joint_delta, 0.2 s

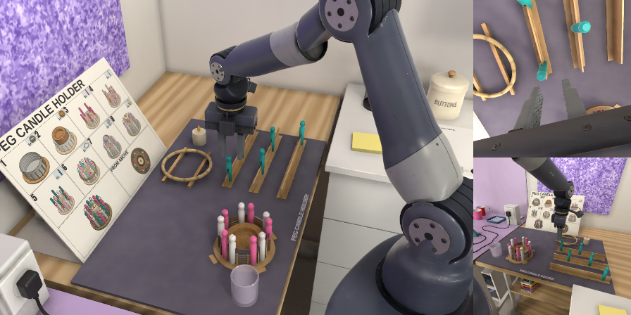R joints 0 41 79 0 60 59, 550 0 914, 0 0 -100, -86 -51 0, 30. Torso joints 480. Base. Camera -78 623 1567, 56 -57 -60, -72 -70 -1

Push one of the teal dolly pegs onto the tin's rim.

R507522464496511530500 B500500500
